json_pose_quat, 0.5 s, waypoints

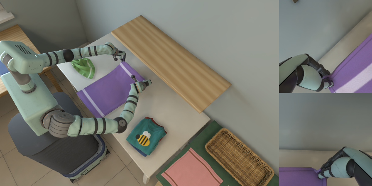R 684 -151 82, 26 56 -79, 91 -42 0, 0, tips 12 36 105, 16 44 106, 3 43 108. L 684 119 82, -1 -9 -100, -100 -1 1, 0, tips 12 -34 105, 19 -42 106, 3 -40 105. Base. Camera 130 -743 1276, 33 39 -86, 77 -64 0
{"right": {"position": [0.684, -0.151, 0.082], "rotation": [0.175, -0.798, -0.509, -0.272], "gripper": 0.000, "thumb": [0.012, 0.036, 0.105], "index": [0.016, 0.044, 0.106], "middle": [0.003, 0.043, 0.108]}, "left": {"position": [0.684, 0.119, 0.082], "rotation": [0.034, 0.709, -0.704, 0.029], "gripper": 0.000, "thumb": [0.012, -0.034, 0.105], "index": [0.019, -0.042, 0.106], "middle": [0.003, -0.040, 0.105]}, "base": [0.000, 0.000, 0.000]}

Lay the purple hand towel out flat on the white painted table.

{"right": {"position": [0.683, -0.152, 0.083], "rotation": [0.174, -0.797, -0.509, -0.273], "thumb": [0.015, 0.059, 0.097], "index": [0.016, 0.031, 0.101], "middle": [0.004, 0.033, 0.102]}, "left": {"position": [0.683, 0.118, 0.083], "rotation": [0.033, 0.709, -0.704, 0.030], "thumb": [0.015, -0.052, 0.097], "index": [0.016, -0.029, 0.099], "middle": [0.004, -0.035, 0.102]}, "base": [0.055, 0.000, 0.000]}
